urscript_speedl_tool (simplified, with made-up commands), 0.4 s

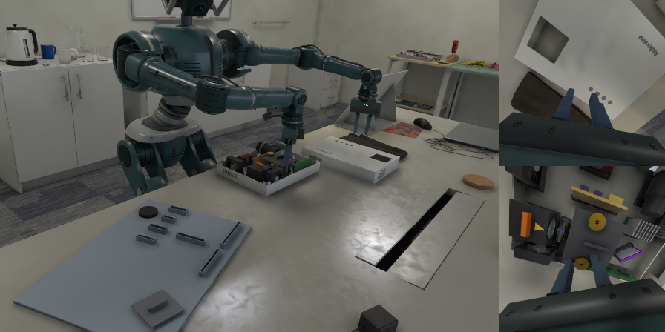R 164 497 1238, 1 100 0, 19 0 98, 32. L 468 461 1493, 0 100 0, -95 0 30, 30. Base. Camera 578, 3 40 92, 100 -7 0

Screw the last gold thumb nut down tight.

right: speedl(in_tool([0.000, 0.000, 0.000, 0.00, 0.00, -0.01]), a=5)
right: rq_move(199)
left: speedl(in_tool([0.000, 0.000, 0.000, 0.00, 0.00, 0.00]), a=5)
left: rq_move(186)
set_base([0.000, 0.000, 0.000])
